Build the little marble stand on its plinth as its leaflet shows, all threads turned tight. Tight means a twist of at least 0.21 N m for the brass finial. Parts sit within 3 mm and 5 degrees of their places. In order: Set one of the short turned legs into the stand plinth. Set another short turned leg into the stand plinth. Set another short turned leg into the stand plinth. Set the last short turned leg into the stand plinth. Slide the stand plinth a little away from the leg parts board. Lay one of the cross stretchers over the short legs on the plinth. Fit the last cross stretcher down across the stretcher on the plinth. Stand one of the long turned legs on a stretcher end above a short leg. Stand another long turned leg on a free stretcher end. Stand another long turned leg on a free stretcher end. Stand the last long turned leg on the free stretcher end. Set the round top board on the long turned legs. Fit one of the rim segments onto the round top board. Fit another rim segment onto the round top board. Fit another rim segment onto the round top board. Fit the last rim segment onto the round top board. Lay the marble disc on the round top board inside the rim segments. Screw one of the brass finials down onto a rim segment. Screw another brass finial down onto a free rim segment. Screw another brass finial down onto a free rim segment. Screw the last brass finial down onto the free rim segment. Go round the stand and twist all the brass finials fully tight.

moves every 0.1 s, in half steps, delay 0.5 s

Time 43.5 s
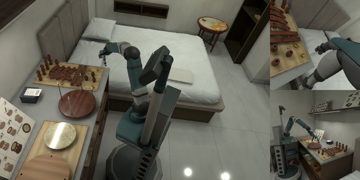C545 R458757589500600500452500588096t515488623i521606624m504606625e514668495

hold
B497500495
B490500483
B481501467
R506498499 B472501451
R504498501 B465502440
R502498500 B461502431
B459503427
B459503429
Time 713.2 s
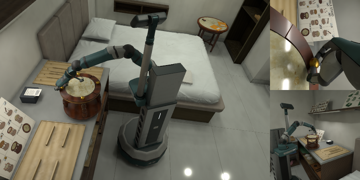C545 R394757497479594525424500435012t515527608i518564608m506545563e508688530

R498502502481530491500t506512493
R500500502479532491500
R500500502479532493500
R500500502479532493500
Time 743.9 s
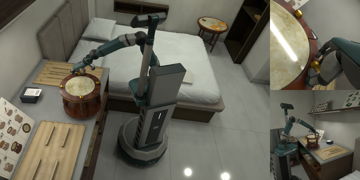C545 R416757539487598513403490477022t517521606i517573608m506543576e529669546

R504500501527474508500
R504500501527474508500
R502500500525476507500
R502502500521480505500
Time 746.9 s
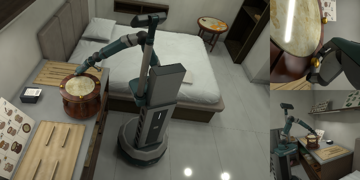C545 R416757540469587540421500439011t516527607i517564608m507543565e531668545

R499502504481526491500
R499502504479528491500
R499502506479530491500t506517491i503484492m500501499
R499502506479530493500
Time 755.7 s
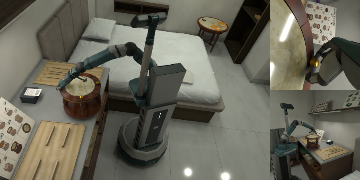C545 R392756501455583534439499421011t519527607i527562609m507543565e511683531

R489496506484524486500t504514491
R491492511482526486500t500513495i503486493
R495492509480528487500t499511497i502488494
R499490506480530489500i502488495
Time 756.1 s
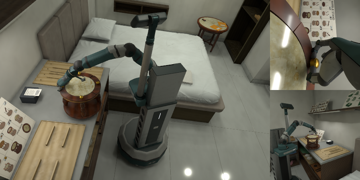C545 R394757500468590530431500428009t514528608i524560607m507544563e509686531

R501492506480530489500t499509496i502489494
R499494506478530489500t499509495i502487493
R499494506479532491500t499511494i502486492
R499494508479532493500
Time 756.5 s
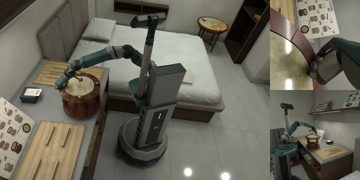C545 R393758500483596524420500440000t520539602i519552605m507545563e506689531

R501496508477532493500t500512493i503485491
R501498506477532493500t500513492
R503498506477532495500i503486490
R503498508477532497500t500514492
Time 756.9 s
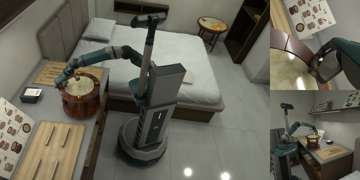C545 R393758499495599512409500458000t520540604i520551606m507545563e505690531

R503498508475532497500
R503498508480526499500
hold
hold
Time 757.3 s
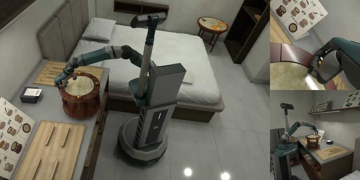C545 R393758499501600497402500480000t520540605i519550607m507545563e505690532

hold
hold
hold
R503498504500500500500
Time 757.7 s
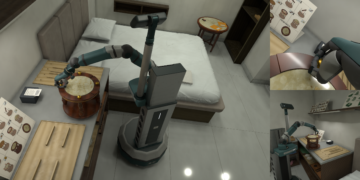C545 R393758499500599483400500498000t519541605i519550608m507545563e506688533

hold
Ri503487490
Rt500513491
Rt500512491
R500498502500500500500t500511492i503489491m500500499
Rt500507495i502493494m500501498
Rt499502497i501497496m500501497
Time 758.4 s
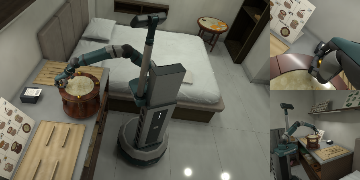C545 R393758499501599483400500498000t519541605i519550608m507545563e506689533

R503498504t498497500i500501500
Rt498496500i500502500m500499501
R500498502500500500500m500499504
Rm500498506
Rt500500501i500499500m500499505
Rt500501500m500499504
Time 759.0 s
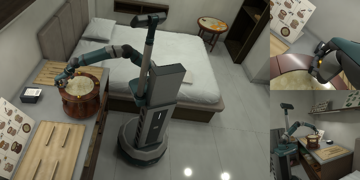C545 R393758498501599484400500497000t519540604i519551607m507546560e506689532

Rt500501501
Rt500495502i499508501m500501503
Rt499486502i498517501m500500504
Rt499483501i497519500
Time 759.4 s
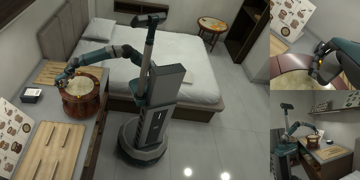C545 R393758498501599484400500497000t518537605i519552607m507544564e506689532

R500502500i497519499m499500503
Ri498510499m499500504
Ri500504500m499500505
Rm500500505
Rm500501506
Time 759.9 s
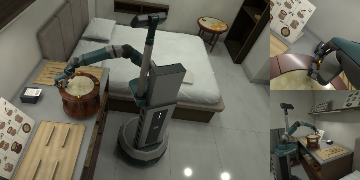C545 R393757499501599484400500497013t517526607i518566608m507544569e506689532

Ri500498500m500501507
hold
Ri500499500
hold
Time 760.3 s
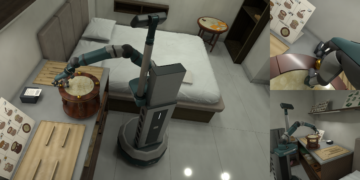C545 R393757499500599484400500497024t517520607i517575608m506543572e506689533

Ri500499500m500501501
R500508500502498500500t500503499i501497499m500501498
R500508500504494501500t500504499i501495499m500500497
R500506500509488505500t500501500i500501500m500500501
R500502500513482508500
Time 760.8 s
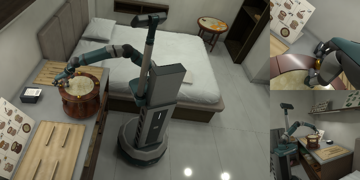C545 R393756499500599484400500497023t517520607i517573608m506543575e506688533

R500502500517476510500i499503501
R498502500520472511500t500499500m500501502
R498500500522472511500
R498500500522472511500
R498498500522472513500
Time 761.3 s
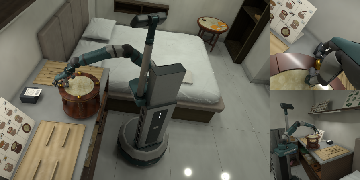C545 R393757499498599488400497491020t517522606i517571607m506543573e507688533

R498498502522472513500
R500498502524472513500m500500499
R500500502524472513500
R498500502524472513500
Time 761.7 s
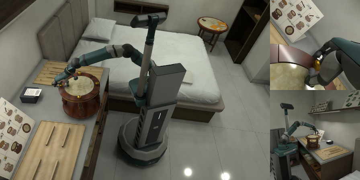C545 R392757500491600502405492471022t517521606i516573608m506544575e507687532

R498498502524474513500
R498498502524474513500
R500500502524474513500
R501500504524474513500
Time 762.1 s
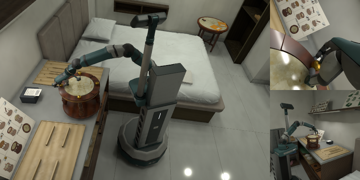C545 R392757501480597515414490451022t517521606i516573608m506544575e508686532

R499500504524476513500
R499500504520480511500
R500500502515484508500
R500500502511490507500
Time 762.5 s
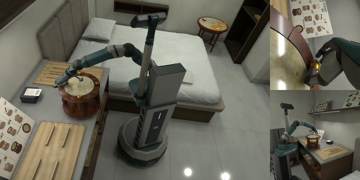C545 R391756502467591526426493433022t517521606i516573608m506544574e509685532

R500500502506494503500t501505500i501495500
hold
Rt500504500i500495500
Rt499498500i500495500
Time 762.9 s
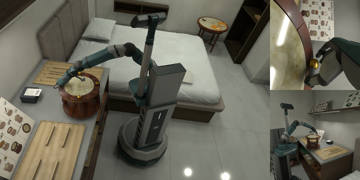C545 R390756503455582534438498422022t517521606i516573608m506544574e510684532

Ri500495500
Ri501495500
Rt500499500i501495500
Ri501495500
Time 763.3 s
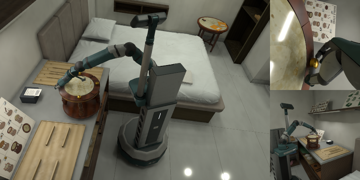C545 R390756503452580535441500419017t517524606i517569608m506544574e511684532

Rt500503499i500497498
Rt501509498i501493496m500500498
Rt501514496i502488493m500500497
Rt502515495i503486492m500500497
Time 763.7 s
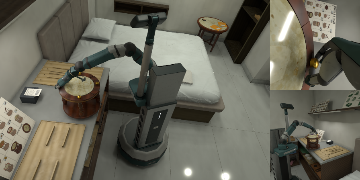C545 R390756503452580535441500419016t516522606i518562609m506544574e511684532

Rt501511496i502488493m500500497
Rt501506497i502491495m500500497
Rt500505497m500500497
Rt501507496i502489494m500500497
Rt501508495i502488493m500500497
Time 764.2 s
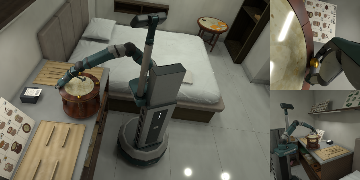C545 R390756503452580535441500419012t517526607i518563608m506544571e511684532

R500500500498502498500t501511495i503485492m500500497
R498500500493508491500t501513494i503484491m500500497
R498500500488514485500m500500497
R498500500486518484500m500501498
R498500502486520484500
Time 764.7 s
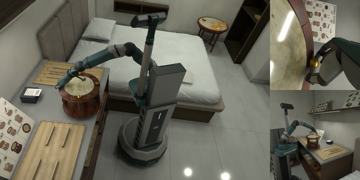C545 R390756503452580535441500419012t517526607i518563608m506544567e511684532

R498500502485520482500
R498500502483522482500
R498500502482524484500
R498500502482526486500
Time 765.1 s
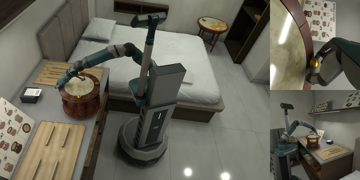C545 R390756503460585533436500424012t516526607i518563608m506544564e509686532

R496500503482526486500
R496500503482528486500
R499502504480530489500
R499502504478530489500t505514492i503485492
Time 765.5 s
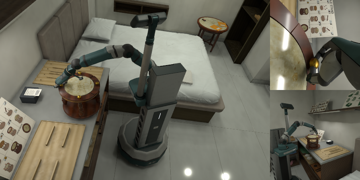C545 R391757503475593528425500434013t515526608i518563608m506545563e507688532

R499502504479532491500
R499502504479532491500
R501502504479532491500
R499504504479532493500
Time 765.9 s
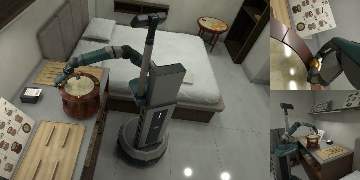C545 R391757503489597519414500449013t514526608i518563608m506545563e505691532

R499504506477532495500
R501504506477532495500
R501504506477532495500
R499504508479528497500
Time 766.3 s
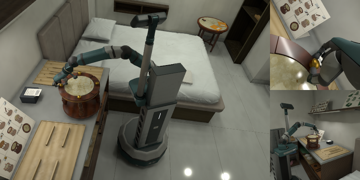C545 R391757502498600506405500469013t513526608i519563608m506545563e504691532

hold
Rt504513492i501485493
R501504508500502500500
hold
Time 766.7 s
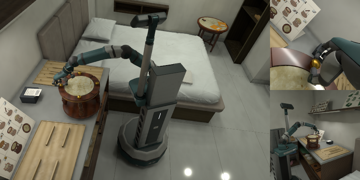C545 R391757502501599490400500491013t514526608i519564608m506545563e505690533

R499504510
R500500502500500500500 B500500500
hold
hold
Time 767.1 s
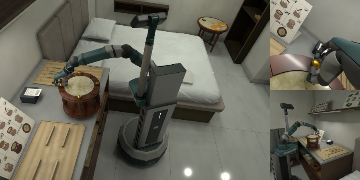C545 R391757501500599483400500500012t515527607i518564608m506545563e505689533

hold
R499502508500502498500t502510496i502489495
R500504512500504498500t501503499i501496499
Rt500499500i500501500
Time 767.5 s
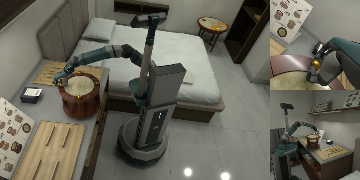C545 R391757501499599483400499499012t517527607i518564608m506545563e505689533

Rt499496501i499504500
Rt498494501i498507500m500500501
Rt498493499i498510499m500499505
Ri499506499m500500506
